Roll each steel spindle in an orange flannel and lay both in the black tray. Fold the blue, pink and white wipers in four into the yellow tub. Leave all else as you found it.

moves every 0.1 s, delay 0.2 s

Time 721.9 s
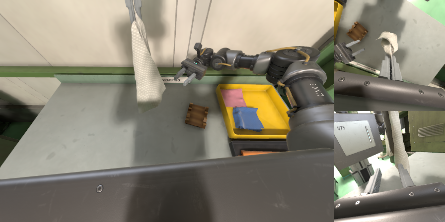C558 R513582343435500424424500565037e601557333 L483526330500598482402496479002e446461274 E495558

R485495491499493500496
R484495489500493500500
R485495487501494500500
R486496486500495500500
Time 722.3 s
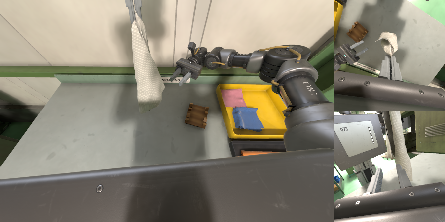C558 R508581340442499418418501558033e596557336 L483526330500598482402496479002e446461273 E495558

R487497485500496500497
R489499486
R491499487
R493500489
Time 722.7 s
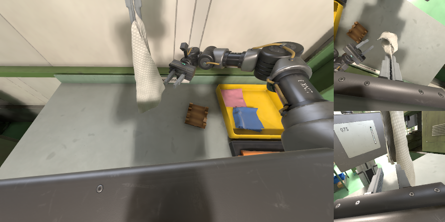C558 R502579334448500415415500552030e591556337 L483526330500598482402496479002e446461274 E495558

R495500492
R498500496
R499500498
hold
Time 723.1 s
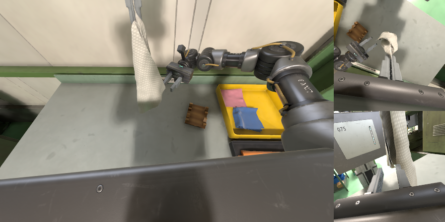C558 R499579330448500415415500552030e590555338 L483526330500598482402496479002e446461274 E495558

hold
R498500500500500500497
R496499500
R495499500
R495499500500500500495
